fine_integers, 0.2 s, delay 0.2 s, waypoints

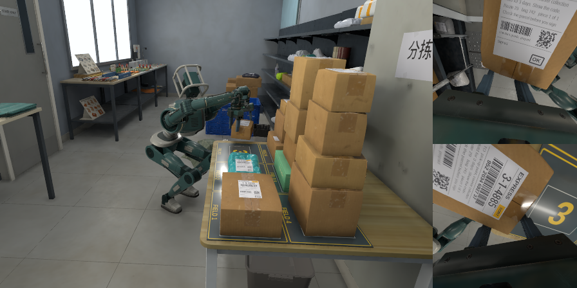R 508 -162 811, -2 -5 -100, 90 -44 0, 60. L 499 33 812, 14 10 -98, -93 -34 -17, 44. Base. Camera 1308 -1651 1307, -50 80 -34, 84 54 3
50751,-16207,81073,26414,16475,-666,6036,49895,3322,81241,-24410,17005,-843,4435,0,0,0

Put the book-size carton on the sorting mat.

50352,-15028,81329,26188,17038,-504,5463,50010,2396,81316,-24662,16757,-1048,4434,3598,-9403,4
